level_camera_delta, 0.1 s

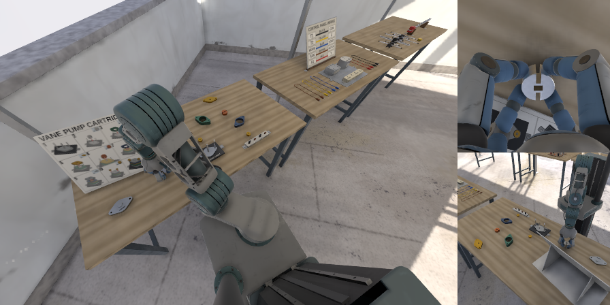R -325 681 347, -2 100 2, -97 -2 -22, 34, tips 0 -22 156, 29 0 157, 0 31 157, -23 0 157. Base. Camera 718, 0 83 56, 100 0 0

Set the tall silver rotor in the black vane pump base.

R518464511508523518485t500512494i477501490m501476490r519501491 B500500500
